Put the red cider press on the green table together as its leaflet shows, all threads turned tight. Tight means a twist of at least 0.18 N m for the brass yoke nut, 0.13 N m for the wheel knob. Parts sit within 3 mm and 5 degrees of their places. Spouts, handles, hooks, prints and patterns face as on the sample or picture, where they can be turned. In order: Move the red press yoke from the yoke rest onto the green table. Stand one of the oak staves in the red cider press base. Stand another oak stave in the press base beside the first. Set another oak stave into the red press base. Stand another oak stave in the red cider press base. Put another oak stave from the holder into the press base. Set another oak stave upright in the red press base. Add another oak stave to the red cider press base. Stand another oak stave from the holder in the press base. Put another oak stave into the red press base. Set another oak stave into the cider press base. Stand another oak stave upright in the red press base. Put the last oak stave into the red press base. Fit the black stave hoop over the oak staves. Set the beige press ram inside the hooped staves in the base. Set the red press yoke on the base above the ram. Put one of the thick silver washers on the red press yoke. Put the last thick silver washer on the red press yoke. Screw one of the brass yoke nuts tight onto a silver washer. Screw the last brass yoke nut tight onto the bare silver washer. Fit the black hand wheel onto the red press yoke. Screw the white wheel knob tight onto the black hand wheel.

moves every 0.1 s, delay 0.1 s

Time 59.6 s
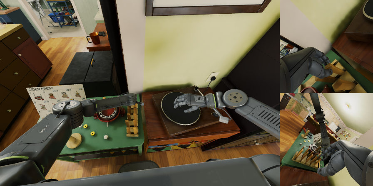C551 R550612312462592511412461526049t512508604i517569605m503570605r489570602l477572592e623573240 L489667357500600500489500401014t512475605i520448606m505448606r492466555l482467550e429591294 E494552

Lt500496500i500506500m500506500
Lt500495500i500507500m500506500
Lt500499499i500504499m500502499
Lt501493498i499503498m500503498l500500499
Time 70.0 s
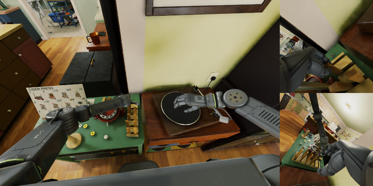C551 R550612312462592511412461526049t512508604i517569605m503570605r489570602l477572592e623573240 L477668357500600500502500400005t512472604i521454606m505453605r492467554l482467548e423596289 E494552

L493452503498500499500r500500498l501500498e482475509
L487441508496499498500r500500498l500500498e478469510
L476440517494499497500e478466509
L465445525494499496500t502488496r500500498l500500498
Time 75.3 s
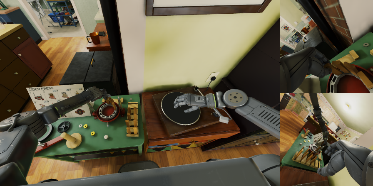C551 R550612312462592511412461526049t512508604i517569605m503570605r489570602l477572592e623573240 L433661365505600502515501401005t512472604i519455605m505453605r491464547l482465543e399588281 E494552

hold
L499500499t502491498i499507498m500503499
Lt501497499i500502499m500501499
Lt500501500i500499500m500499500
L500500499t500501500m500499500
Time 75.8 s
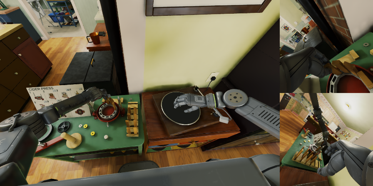C551 R550612312462592511412461526049t512508604i517569605m503570605r489570602l477572592e623573240 L433661365505600502515501401007t512473605i520455606m505453605r491464547l482465543e399588281 E494552

Lt500502500i499498500m500498500
Lt500502500i499498500m500497500
Lt500505500i500493500m500493500r500501501l500500501
Lt501504500i501492500m500493500r500500503l501502502
Lt501501500r500502505l500501504
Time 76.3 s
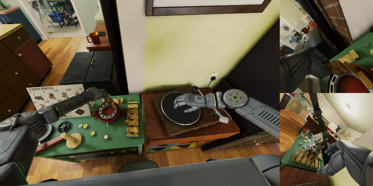C551 R550612312462592511412461526049t512508604i517569605m503570605r489570602l477572592e623573240 L433661365505600502515501401013t512476605i519451606m505449605r491464547l482465543e399588281 E494552

Lm500498500r500501503l500501503
L499493499r500502503
L499481499r500501503l500500501
L500466499r500501503l501500501
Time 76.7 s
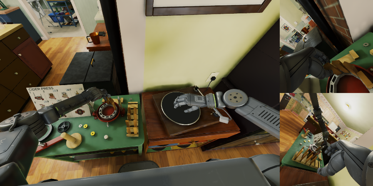C551 R550612312462592511412461526049t512508604i517569605m503570605r489570602l477572592e623573240 L433661365505600502515501401020t512477605i520445606m505444605r491466551l482467547e399588281 E494552

L500455498l501500501e485478500
L499453498r500500502l500500501
L500459498l500500501
L500471499l500500501
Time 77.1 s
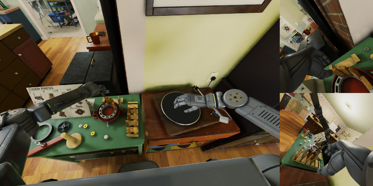C551 R550612312462592511412461526049t512508604i517569605m503570605r489570602l477572592e623573240 L433648365505600502515501401020t512477605i520445606m505444605r492467555l482467548e394582280 E494552

Ll500500501
Ll500500501
hold
L499499499l501500501
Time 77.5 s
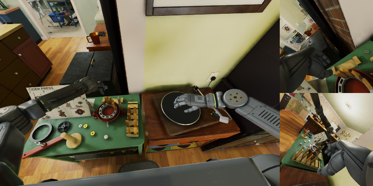C551 R550612312462592511412461526049t512508604i517569605m503570605r489570602l477572592e623573240 L433641365505600502515501401020t512477605i520445606m505444605r492467556l482467549e392579280 E494552

hold
hold
hold
hold
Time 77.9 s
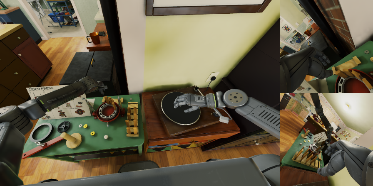C551 R550612312462592511412461526049t512508604i517569605m503570605r489570602l477572592e623573240 L433641365505600502515501401020t512477605i520445606m505444605r492467556l482467550e392579280 E494552

hold
B500502500
B500509500
B500519500
B500529500
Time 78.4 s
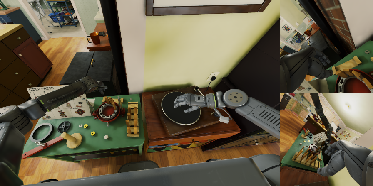C551 R550612312462592511412461526049t512508604i517569605m503570605r489570602l477572592e622573240 L432641365504600502515501401020t512477605i520445606m505444605r492467556l482467550e391579280 E494552

B500538500
B500547500
B500554500
B500559500
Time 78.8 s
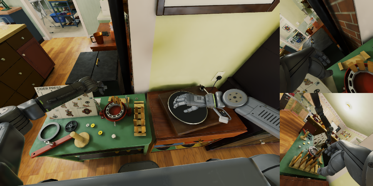C551 R549612312462592511412461526049t512508604i517569605m503570605r489570602l477572592e622572240 L432641365505600502515501401020t512477605i520445606m505444605r492467556l482467550e391579280 E494552

B500562500
B500565500
B500566500
B500566500
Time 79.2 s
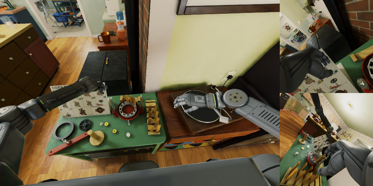C551 R550612312462592511412461526049t512508604i517569605m503570605r489570602l477572592e623573240 L433641365505600502515501401020t512477605i520445606m505444605r492467556l482467550e392579280 E494552

B500564501
B500560501
B500554500
B500548500
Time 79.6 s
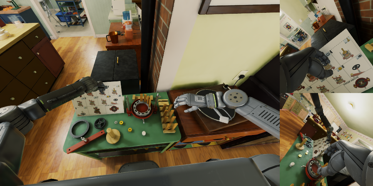C551 R550612312463592511412461526049t512508604i517569605m503570605r489570602l477572592e624573240 L433641365505600502515501401020t512477605i520445606m505444605r492467556l482467550e393579280 E494552

B500541500
B500532500
B500522500
B500512500
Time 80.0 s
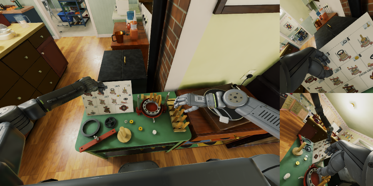C551 R550612312463592511411461526049t512508604i517569605m503570605r489570602l477572592e625573240 L434641365505600502515501401020t512477605i520445606m505444605r492467556l482467550e394579280 E494552

hold
hold
hold
hold
